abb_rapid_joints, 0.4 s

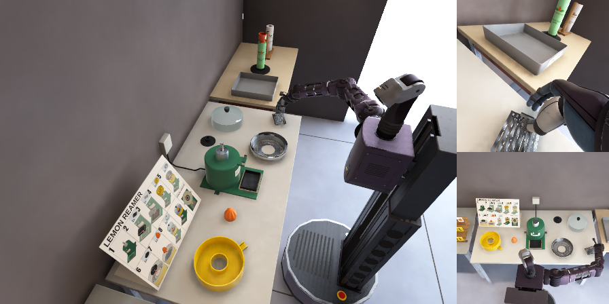R joints 65 73 -89 65 67 -38 87, 508 -551 791, 30 27 -92, 35 -92 -16, 22, tips 12 22 105, 20 57 106, 5 57 105, -8 34 56, -18 33 50. Torso joints 611. Base. Camera 284 831 1823, 26 -65 -72, -93 -36 -2
MoveAbsJ [65.0,72.8,-89.4,65.3,66.9,-37.8,86.6], vmax, fine, tool0;
g_MoveTo 21.9;
Set_thumb [12.1,22.2,104.7];
Set_index [19.7,56.7,105.7];
Set_middle [5.4,56.7,105.3];
Set_ring [-8.4,34.1,55.8];
Set_little [-18.0,32.6,50.4];
Set_torso [611.1];
Set_base [0.0,0.0,0.0];

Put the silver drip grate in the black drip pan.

MoveAbsJ [62.7,70.9,-89.8,62.8,66.2,-35.5,87.8], vmax, fine, tool0;
g_MoveTo 22.2;
Set_thumb [12.1,21.9,104.7];
Set_index [19.7,56.6,105.7];
Set_middle [5.4,56.9,105.3];
Set_ring [-8.4,34.1,55.9];
Set_little [-17.6,32.7,50.1];
Set_base [0.0,-0.2,0.0];
